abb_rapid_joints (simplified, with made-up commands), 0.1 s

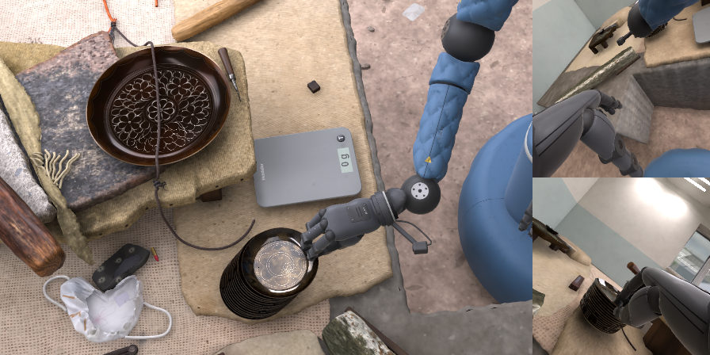R joints 22 13 -27 68 -73 -53 105, 619 -328 103, 53 -37 -76, 62 -44 65, 0, tips 16 41 123, 24 54 124, 6 55 124, -13 40 64. L joints 11 7 -72 106 -32 -88 71, 285 -43 110, -7 0 -100, -100 0 7, 96, tips 17 13 122, 29 -106 123, 6 -107 125, -18 -107 121. Torso joints 195. Camera 1073 64 1420, -34 -37 -86, -63 77 -8
T_ROB_R: MoveAbsJ [22.2,12.7,-26.6,67.6,-72.8,-53.2,105.2], v10, fine, tool0;
T_ROB_R: g_MoveTo 0.0;
T_ROB_R: Set_thumb [16.3,40.7,122.6];
T_ROB_R: Set_index [24.1,53.6,124.5];
T_ROB_R: Set_middle [5.6,54.7,123.9];
T_ROB_R: Set_ring [-13.2,40.2,64.4];
T_ROB_L: MoveAbsJ [11.0,6.5,-72.3,105.7,-31.7,-87.9,70.6], v10, fine, tool0;
T_ROB_L: g_MoveTo 96.0;
T_ROB_L: Set_thumb [16.9,12.6,122.0];
T_ROB_L: Set_index [29.1,-105.9,123.5];
T_ROB_L: Set_middle [5.6,-106.9,124.6];
T_ROB_L: Set_ring [-18.0,-107.0,121.0];
Set_torso [194.9];

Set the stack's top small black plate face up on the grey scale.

T_ROB_R: MoveAbsJ [22.5,12.8,-28.8,65.7,-79.6,-56.2,111.7], v100, fine, tool0;
T_ROB_R: Set_thumb [22.8,77.7,99.7];
T_ROB_R: Set_index [22.1,32.4,112.8];
T_ROB_R: Set_middle [5.6,35.7,112.4];
T_ROB_R: Set_ring [-13.2,40.2,61.4];
